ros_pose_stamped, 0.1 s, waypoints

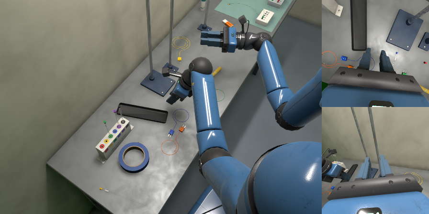R 540 -346 208, 85 53 -1, 53 -85 0, 28. L 516 -119 72, 38 16 -91, 31 -95 -4, 28. Base. Camera 161 377 946, 35 -42 -84, -77 -63 -1
right_pose: {position: {x: 0.5398, y: -0.3457, z: 0.2084}, orientation: {x: -0.684, y: -0.197, z: -0.674, w: 0.196}}
right_gripper: {position: 0.0282}
left_pose: {position: {x: 0.5164, y: -0.1193, z: 0.0724}, orientation: {x: -0.967, y: -0.148, z: -0.203, w: 0.051}}
left_gripper: {position: 0.0282}
base: {forward: 0.0000, left: 0.0000, turn_left: 0.000}

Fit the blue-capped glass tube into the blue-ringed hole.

right_pose: {position: {x: 0.5398, y: -0.3447, z: 0.2077}, orientation: {x: -0.684, y: -0.198, z: -0.674, w: 0.196}}
left_pose: {position: {x: 0.5105, y: -0.1541, z: 0.0714}, orientation: {x: -0.981, y: -0.142, z: -0.127, w: 0.030}}
base: {forward: 0.0002, left: 0.0003, turn_left: 0.000}
